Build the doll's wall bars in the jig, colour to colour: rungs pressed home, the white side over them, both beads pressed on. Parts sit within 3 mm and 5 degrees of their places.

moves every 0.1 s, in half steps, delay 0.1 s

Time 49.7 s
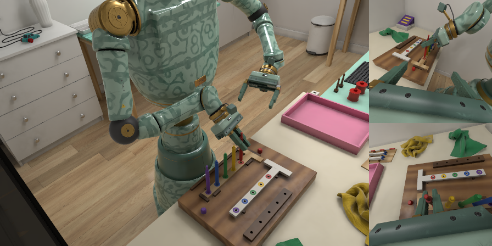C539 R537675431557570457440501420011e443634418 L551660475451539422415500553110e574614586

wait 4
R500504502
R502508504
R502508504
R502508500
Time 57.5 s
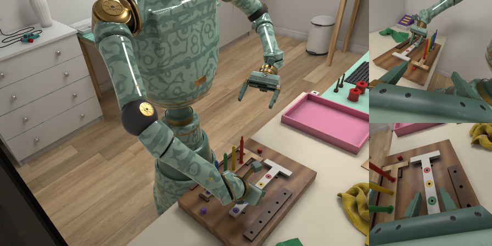C539 R541695403549570552571502429045e463608396 L551660475451539422415500553110e574614586

R505506507
hold
hold
R500500500498500500460
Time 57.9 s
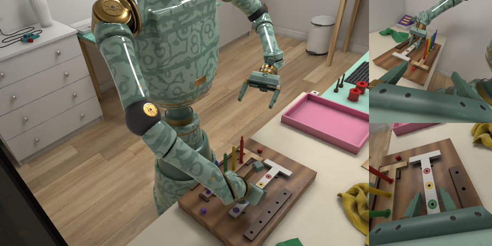C539 R541695404549570551571502429045e464609397 L551660475451539422415500553110e574614586

R498500500498500500460
R498500500500500500473
hold
hold
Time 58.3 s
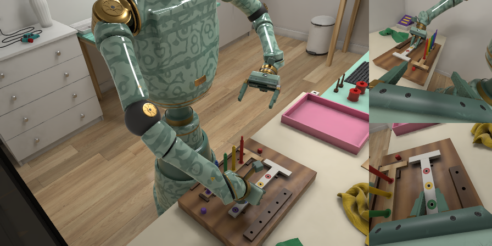C539 R541695404549570551571502429025e464609396 L551660475451539422415500553110e574614586

hold
R500496500
R500484500
R500464500
R496436504
R491412509
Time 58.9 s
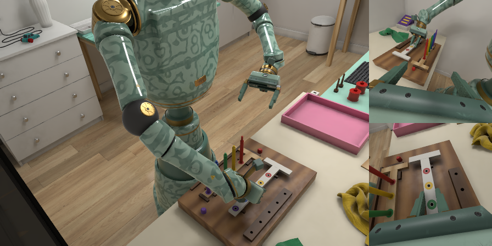C539 R541691404549571551571501429025e460604392 L551660475451539422415500553110e574614586

R484398517
R478394524e452418459
R471394531e451416465
R464400537502498498500e446424475
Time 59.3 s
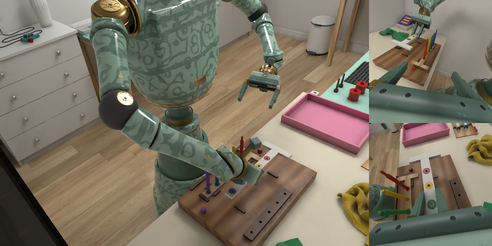C539 R538670407549571550570501429025e450587383 L551660475451538422415500553110e574614586

R453426548e443442484
R444456555e451458491
R455492546
R475516526
